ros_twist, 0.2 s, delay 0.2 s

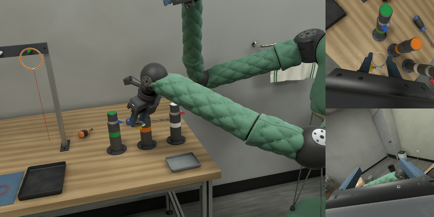R 774 -134 567, 56 83 -7, 80 -56 -19, 110. L 972 -127 162, 22 -44 -87, -89 -45 1, 40. Camera 1218 856 609, -31 -88 -37, -93 35 -6

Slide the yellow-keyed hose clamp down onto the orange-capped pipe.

right_twist: {linear: {x: 0.000, y: 0.000, z: 0.000}, angular: {x: 0.00, y: 0.00, z: 0.00}}
right_gripper: {position: 0.110}
left_twist: {linear: {x: -0.019, y: -0.032, z: 0.070}, angular: {x: -0.01, y: 0.02, z: 0.71}}
left_gripper: {position: 0.036}
